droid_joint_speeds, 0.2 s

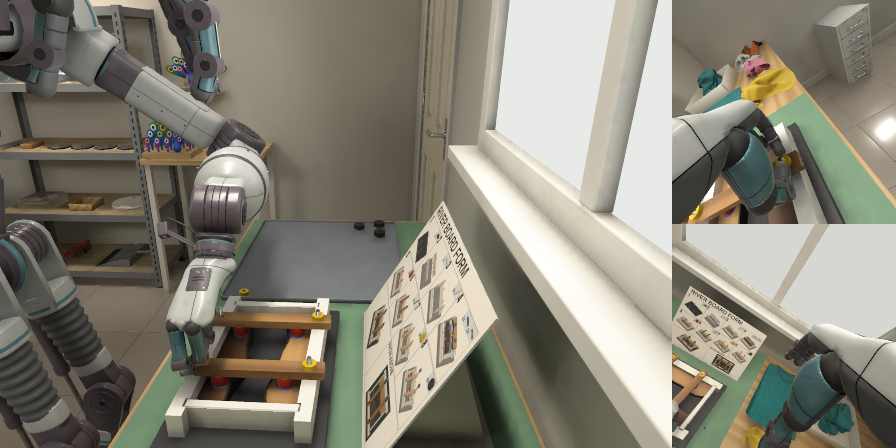R joints 74 94 -43 125 -96 76 -146, 498 -461 532, 0 0 -100, 100 0 0, 119, tips 21 -14 152, 30 130 154, 6 130 155. L joints 61 15 -85 101 58 -55 -8, 443 -253 77, 0 0 -100, 0 100 0, 6, tips 24 -39 133, 27 -75 135, 9 -55 79. Torso joints 560. Base. Camera 699 -873 561, -5 93 -36, 100 5 -1

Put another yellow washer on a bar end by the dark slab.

[0.00, 0.00, 0.00, 0.00, 0.00, 0.00, 0.00, 0.00, 0.000, 0.000, 0.000, 0.000, 0.000, 0.000, 0.000, 0.000, 0.000, -0.01, 0.00, 0.00, -0.01, 0.00, 0.01, -0.01, 1.00, 0.000, 0.000, 0.000, 0.000, 0.000, 0.000, 0.000, 0.000, 0.000, 0.000, 0.000, 0.000, 0.00]
